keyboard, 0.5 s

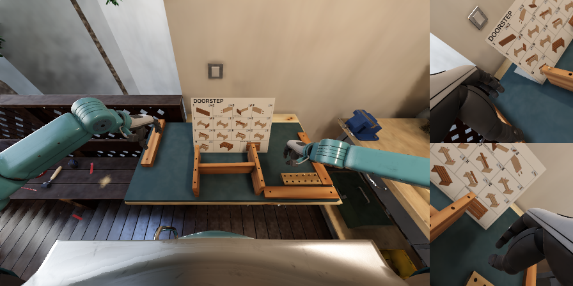R 310 526 330, 0 100 0, -1 0 100, 6, tips 15 31 124, 15 62 126, 7 43 74. L -246 429 365, 0 100 0, -32 0 -95, 72, tips 15 -3 124, 21 -90 126, 4 -90 125. Base. Head 0 52. Camera 705, 0 78 62, 100 0 0

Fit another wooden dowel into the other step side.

R> d79 f75 s13
